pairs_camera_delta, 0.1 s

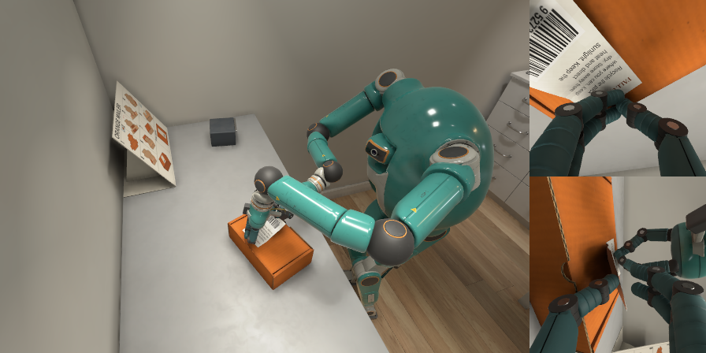R 42 121 938, -76 59 -27, -21 -62 -75, 13, tips 0 -7 146, 12 22 147, -12 23 146. L -41 177 900, -22 71 66, -5 67 -74, 0, tips 0 7 145, 12 -1 145, -12 -3 146. Base. Camera 831, 2 -74 -68

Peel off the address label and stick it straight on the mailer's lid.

R: position x=+7 y=-2 z=+5 rotation rx=+0.6 ry=-0.1 rz=+0.1 grip=-1 thumb thumb_x=+0 thumb_y=+1 thumb_z=-1 index index_x=+0 index_y=+0 index_z=+0 middle middle_x=+0 middle_y=+0 middle_z=+0 | L: position x=+0 y=+6 z=+2 rotation rx=-0.3 ry=+0.1 rz=+0.0 grip=+1 thumb thumb_x=+0 thumb_y=-2 thumb_z=+0 index index_x=+0 index_y=-1 index_z=+1 middle middle_x=+0 middle_y=+1 middle_z=+0
